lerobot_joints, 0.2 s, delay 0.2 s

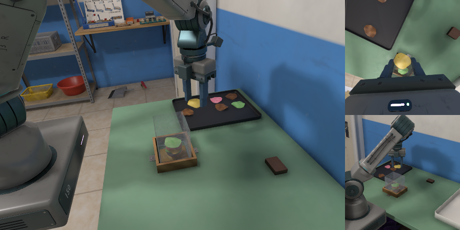R joints 37 44 67 108 -47 61 17, 529 88 149, 1 0 -100, 54 -84 1, 48. Torso joints 502. Base. Camera 390 -451 451, 11 84 -53, 98 -18 -9
{"j1.pos": 37.0, "j2.pos": 43.5, "j3.pos": 67.1, "j4.pos": 108.1, "j5.pos": -46.9, "j6.pos": 61.2, "j7.pos": 17.3, "grip.pos": 44, "t1.pos": 501.6, "forward.pos": 0.0, "left.pos": 0.0, "turn_left.pos": 0.0}

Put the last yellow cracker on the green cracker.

{"j1.pos": 51.6, "j2.pos": 36.2, "j3.pos": 73.8, "j4.pos": 123.0, "j5.pos": -44.1, "j6.pos": 54.7, "j7.pos": 17.8, "grip.pos": 43, "t1.pos": 502.0, "forward.pos": 0.0, "left.pos": -0.1, "turn_left.pos": 0.0}
